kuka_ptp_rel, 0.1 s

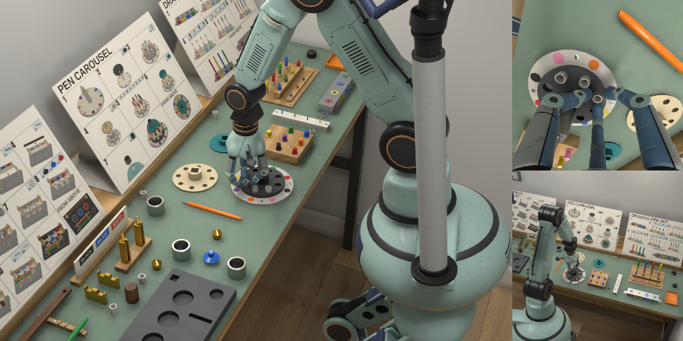R joints 13 22 126 5 22 -11, 353 -86 35, 0 0 -100, 99 -12 0, 20, tips 0 -18 146, 16 9 147, -16 9 147. Torso joints 248. Base. Camera -34 1311 1187, 20 -77 -61, -97 -25 0

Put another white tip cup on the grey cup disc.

PTP_REL {A1 0.01, A2 -0.37, A3 0.02, A4 -0.07, A5 0.35, A6 0.07}
GRIP(21.4)
